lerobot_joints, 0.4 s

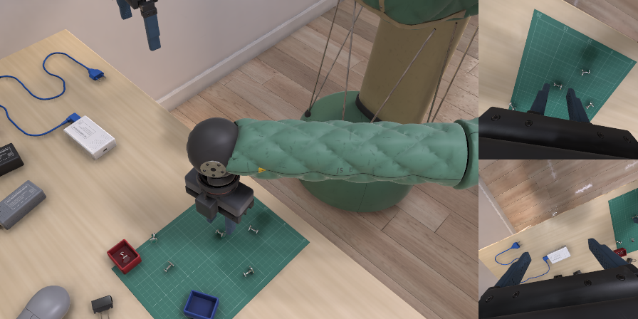R joints 97 24 -86 87 96 -97 64, 836 6 257, 0 0 -100, 0 100 0, 110. L joints 82 48 -86 87 84 -87 59, 877 341 47, 0 0 -100, -35 94 0, 33. Torso joints 549. Camera 1084 702 744, -35 -52 -78, -82 57 0
{"right_j1.pos": 97.5, "right_j2.pos": 23.7, "right_j3.pos": -85.8, "right_j4.pos": 87.4, "right_j5.pos": 96.0, "right_j6.pos": -97.3, "right_j7.pos": 64.4, "right_grip.pos": 100, "left_j1.pos": 82.4, "left_j2.pos": 48.4, "left_j3.pos": -86.3, "left_j4.pos": 87.4, "left_j5.pos": 84.3, "left_j6.pos": -87.3, "left_j7.pos": 59.3, "left_grip.pos": 30, "t1.pos": 549.3}

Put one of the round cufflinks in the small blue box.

{"right_j1.pos": 97.4, "right_j2.pos": 23.7, "right_j3.pos": -85.8, "right_j4.pos": 87.4, "right_j5.pos": 96.0, "right_j6.pos": -97.3, "right_j7.pos": 64.4, "right_grip.pos": 100, "left_j1.pos": 80.9, "left_j2.pos": 48.1, "left_j3.pos": -86.4, "left_j4.pos": 86.5, "left_j5.pos": 83.6, "left_j6.pos": -86.1, "left_j7.pos": 60.6, "left_grip.pos": 30, "t1.pos": 549.3}
